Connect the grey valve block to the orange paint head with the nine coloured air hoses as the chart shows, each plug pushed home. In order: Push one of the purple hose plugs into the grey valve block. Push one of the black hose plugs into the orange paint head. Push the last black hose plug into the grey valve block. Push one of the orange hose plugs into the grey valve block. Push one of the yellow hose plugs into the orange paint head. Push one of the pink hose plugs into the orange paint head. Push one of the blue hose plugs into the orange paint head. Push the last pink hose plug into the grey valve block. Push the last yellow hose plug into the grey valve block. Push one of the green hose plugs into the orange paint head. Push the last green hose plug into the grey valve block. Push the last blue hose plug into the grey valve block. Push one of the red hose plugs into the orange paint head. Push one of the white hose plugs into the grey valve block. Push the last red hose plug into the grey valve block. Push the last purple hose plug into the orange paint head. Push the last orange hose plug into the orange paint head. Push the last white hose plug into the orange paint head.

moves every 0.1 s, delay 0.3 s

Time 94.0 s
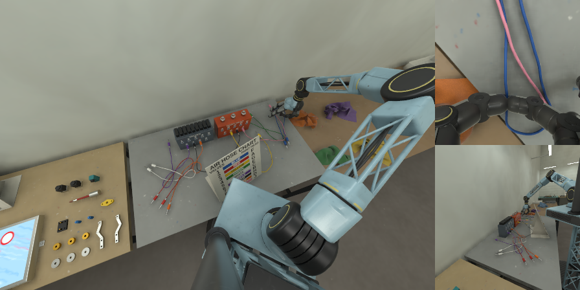C563 R624714419497600502405496531000t500489659i530600674m500507661r470599674e635575326

R501501496500499500500i500498500r500498501
R504504485500496501500i500497501
R508506472500494502500i500497501
R511507462500493502500r500499500
R510506458500492502500
R508506457500491502500
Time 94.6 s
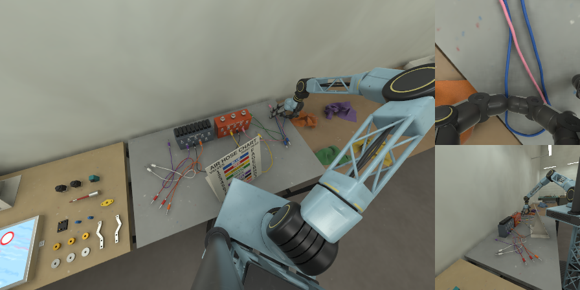C563 R625715415496600502404496528000t500489659i530596676m500507661r470595676e639574322

R508504459500492501500
R507502465499493501500
R504501474499495501500e510495483
R502502485499497500500e507499491
Re502500498
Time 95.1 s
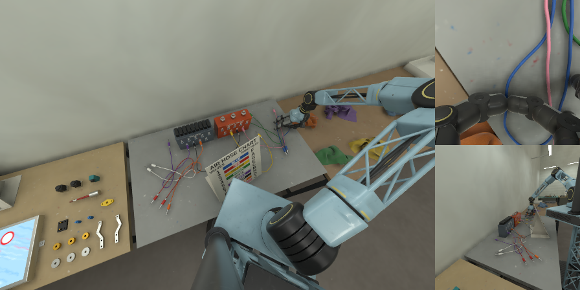C563 R629718395494600502401493514000t500489659i530596676m500507661r470595676e645568310

hold
hold
R498499510
R494496522
R491495532
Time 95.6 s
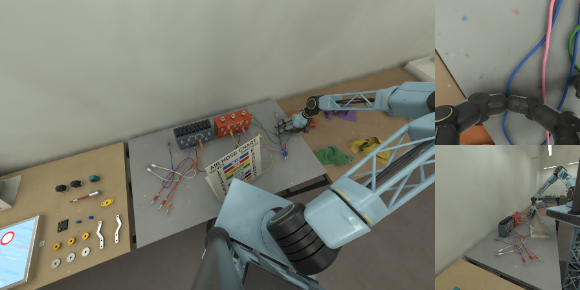C563 R630718389493600501401493510000t500489659i530596676m500507661r470596676e648568307

R489494535500499498500
R490494536
R489495537500499499500
R490497536500498499500
R491498534
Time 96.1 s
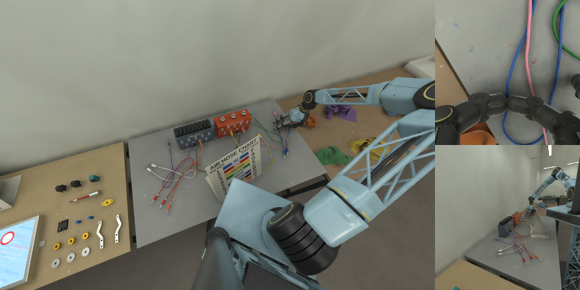C563 R626716402494600500401494509000t500489659i530595676m500507661r470595676e643572316

R492499529
R494500522501499499500
R497500512
R499499504
hold
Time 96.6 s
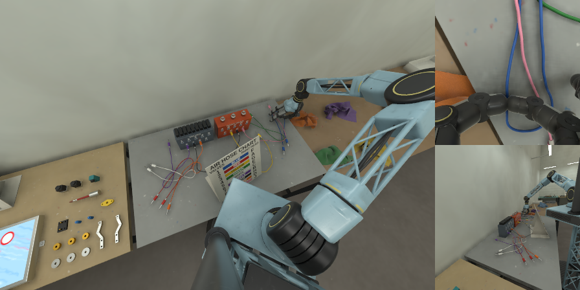C563 R622715419495600500400495508000t500489659i530595676m500507661r470595676e637579326

hold
hold
hold
hold
hold
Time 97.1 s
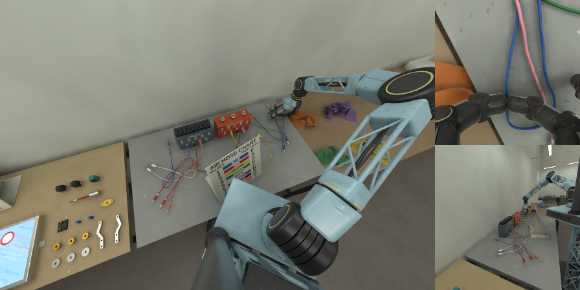C563 R621715421496600500400496507000t500489659i530595676m500507661r470595676e637579327

hold
hold
hold
hold
hold
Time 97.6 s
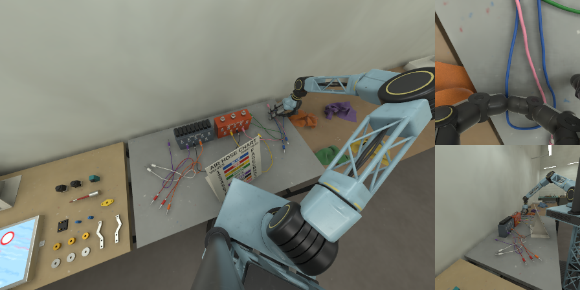C563 R621715421496600500400496507000t500489659i530595676m500507661r470595676e637579327

hold
hold
hold
hold
hold
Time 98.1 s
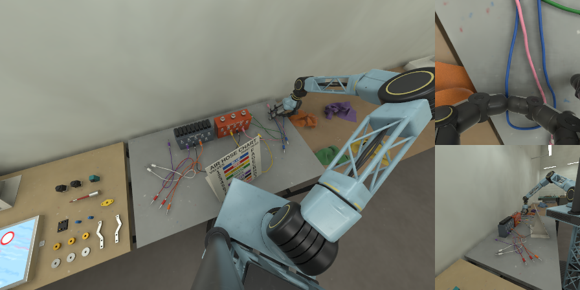C563 R621715421496600500400496507000t500489659i530595676m500507661r470595676e637579327

hold
hold
hold
hold
hold
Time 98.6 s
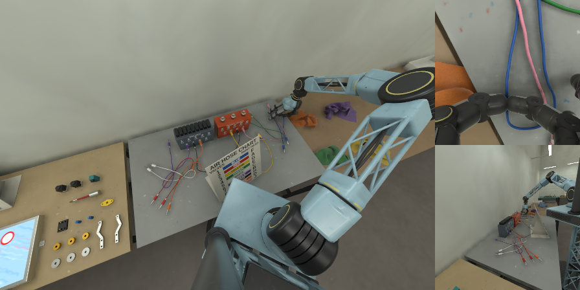C563 R621715421496600500400496507000t500489659i530595676m500507661r470595676e637579327

hold
hold
hold
hold
hold
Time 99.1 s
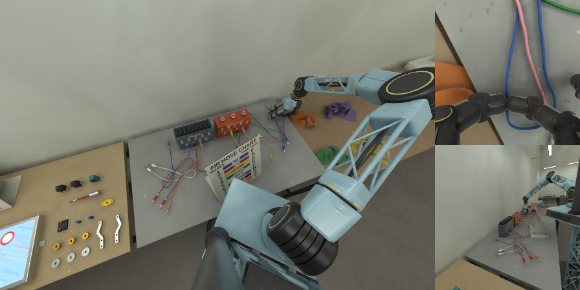C563 R621715421496600500400496507000t500489659i530595676m500507661r470595676e637579327

hold
hold
hold
hold
Rt500502496i500509496m500495495r500509496
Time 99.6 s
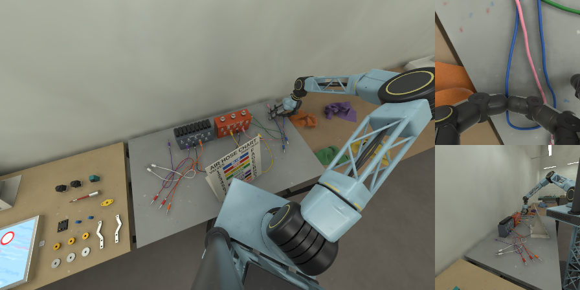C563 R621715421496600500400496507000t500489659i530595676m500507661r470595676e637579327

Rt500493499i500517491m500507498r500520489
Rt500488499i500522487m500514499r500523486
Rt500487500i500516489m500515500r500520486
Rt500492500i500514489m500509501
Rr500507494
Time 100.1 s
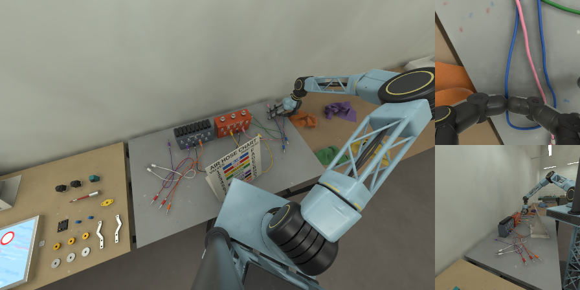C563 R621715421496600500400496507005t500484658i530610668m500513659r470612667e637579327

hold
hold
hold
hold
hold
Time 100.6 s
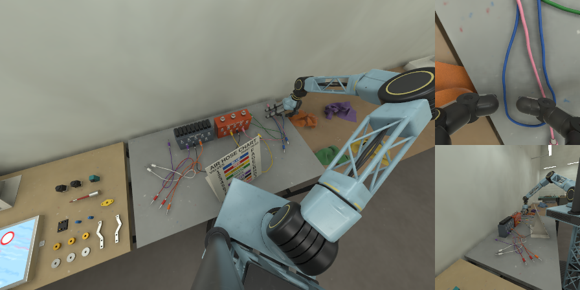C563 R621715421496600500400496507022t500476658i530624658m500521660r470624657e637579327

R500497498
R499485492
R499473481500499501500e506478481
R499470465500497501500e509469470
R499476451499496501500e510465464
R497483444499496501500e508465462
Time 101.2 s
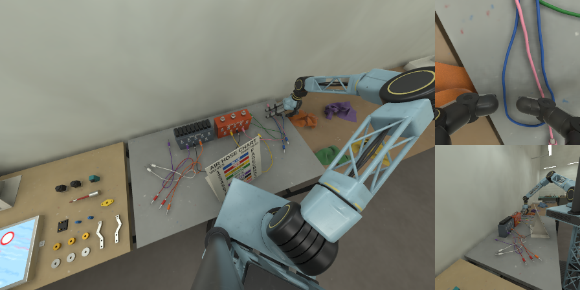C563 R621711419496600501400496507022t500476658i530624657m500521660r470625657e637574323

R496488441499497501500e508468461
R497495439499496501500e507472462
R497499440499496502500
R497504443499496502500
R497508449499497502500
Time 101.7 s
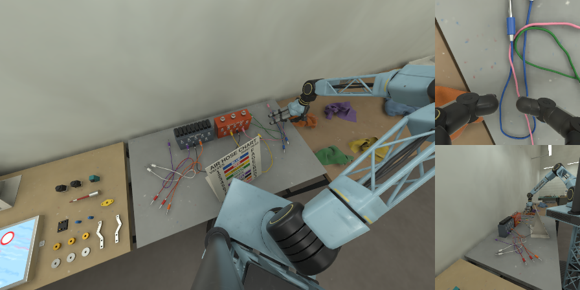C563 R620701393495600500400495501022t500476658i530624657m500521660r470625657e641556304

R498513462499497501500
R498515475
R499511488
hold
hold
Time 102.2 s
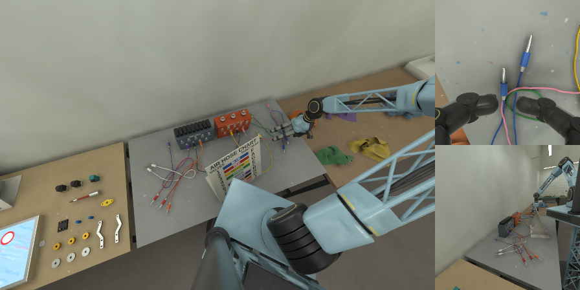C563 R618705369493600500400493494022t500476658i530624657m500521660r470625657e642550294

hold
R502515503500499504500
R504529506500498507500
R505533505499498506500
R501523502
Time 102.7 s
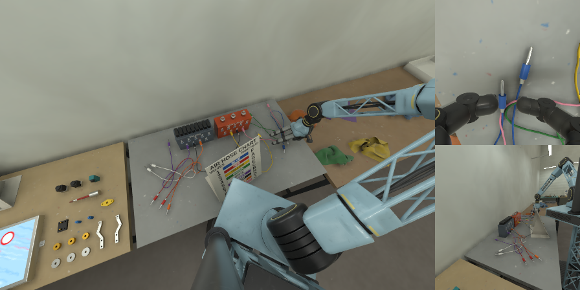C563 R618707367493600499400493494022t500476658i530624657m500521660r470625657e645552294

R498511500
hold
hold
hold
hold
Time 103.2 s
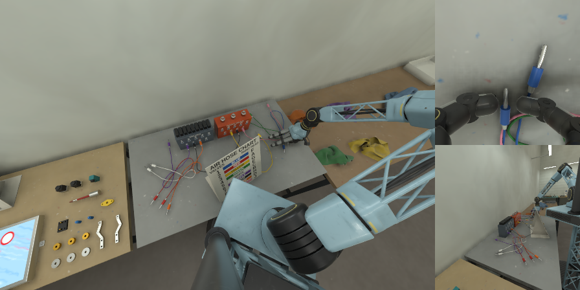C563 R619719368486599498401486492022t500476658i530624657m500521660r470625657e651562297

hold
R499500499t500504500m500497500
R499499499t500507500m500495500
R499499499t500506500m500495500
Rt500504500m500495500
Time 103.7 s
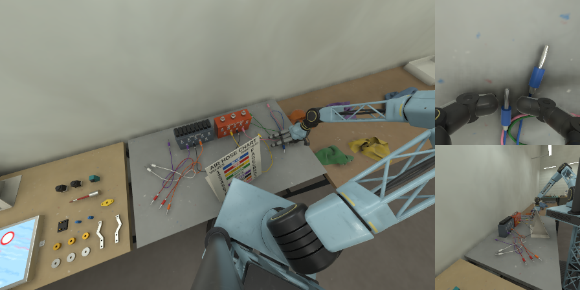C563 R619719368486599498401486492022t500476658i530624657m500521660r470625657e650562297

Rt500503500m500495500
Rt500503500m500495500
Rt500503500m500495500
Rt500504500m500495500
Rt500504500m500495500
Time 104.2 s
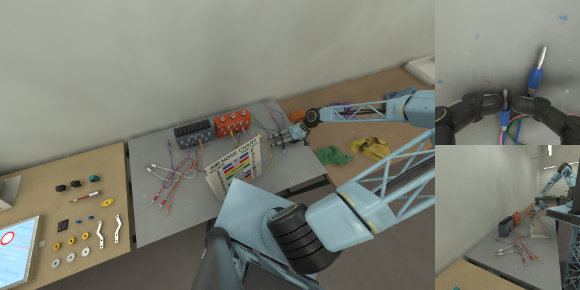C563 R619719368486599498401486492008t500483658i530624657m500514660r470625657e650562297

Rt500504500m500496500
R500497500t500505500
R501493497t500501498i500499501m500496497r500499500e502497492
R503490486t500503497i500494505m500492495r500496503
R507487471t500505495i500493506m500489493r500493506
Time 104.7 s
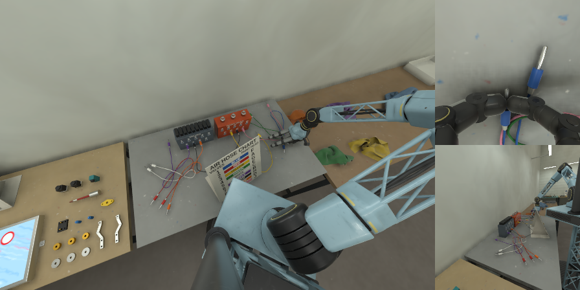C563 R619719368486599498401486492000t500487659i530624657m500509661r470625657e650562297

R511480457501499498500i500492506m500490494r500492506
R514476447501498496500i500492506r500492506
R515485440500497495500t500506496i500492506r500492506
R515501439500497495500i500492505r500492505
R514516445500497496500i500492505r500492505e496488486
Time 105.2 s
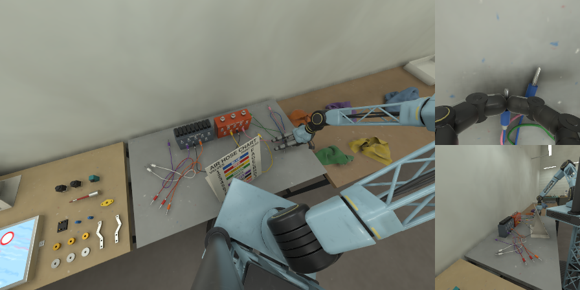C563 R622711355488599499401488491000t500487658i530616664m500508660r470616664e648550283

R512523454500498497500i500492505r500492505e500498497
R507524469i500492505r500492505
R504520483499499499500i500492504m500490494r500492505
R501511494r500493504
hold
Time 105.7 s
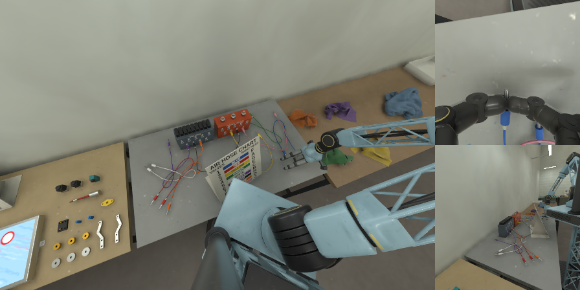C563 R629716328495600500401495486000t500487658i530605672m500508660r470605671e646544277

Ri500493503r500495502
R501503498
Rt500505498i500495502m500492496r500497502
Rt500502499i500499501m500497499r500499501
Rt500499500i500501500m500501500r500500501
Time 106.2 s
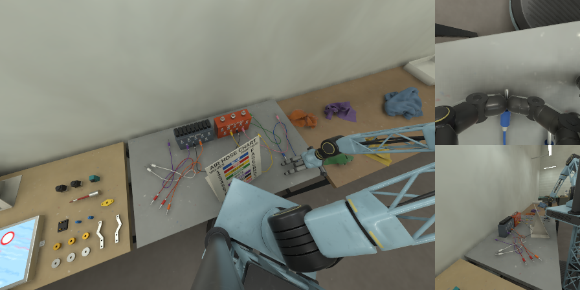C563 R630719325493600499401493487000t500487658i530601673m500508660r470602673e648546276

hold
Rt500499500m500501500r500499500
Rt500498500m500502500r500501499
Rt500496500i500498501m500504500r500500499
Rt500493500i500506497m500508500r500506497
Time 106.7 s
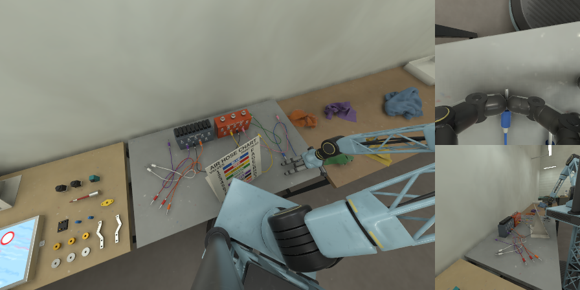C563 R630719325493600500401493487000t500486658i530603672m500509660r470604673e648546276

Rt500491500i500514491m500510500r500514491
Ri500516489m500509500r500516489
R500500501i500513490
Ri500510491r500506495
Rt500498500i500506495r500505495
